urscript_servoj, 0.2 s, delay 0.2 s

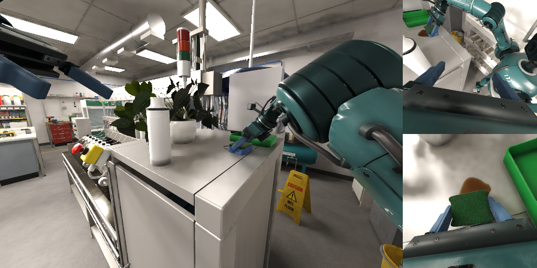R joints 138 -14 138 68 75 74 -79, 630 -224 27, 50 42 -76, 65 -76 1, 79. L joints 116 50 -56 87 -37 92 -24, 350 151 207, -1 -83 -56, -100 4 -5, 110. Torso joints 496. Camera 121 -9 182, 97 -10 -20, -10 -99 0
servoj([2.4162, -0.2403, 2.4153, 1.1922, 1.3123, 1.2939, -1.3838]) # right
rq_move(72) # right
servoj([2.0327, 0.8693, -0.9803, 1.5155, -0.6456, 1.6100, -0.4204]) # left
rq_move(0) # left
set_torso([0.496])

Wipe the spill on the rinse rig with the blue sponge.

servoj([2.3788, -0.2334, 2.4034, 1.1397, 1.3182, 1.2658, -1.3273]) # right
rq_move(77) # right
servoj([2.0317, 0.8661, -0.9817, 1.5108, -0.6471, 1.6112, -0.4225]) # left
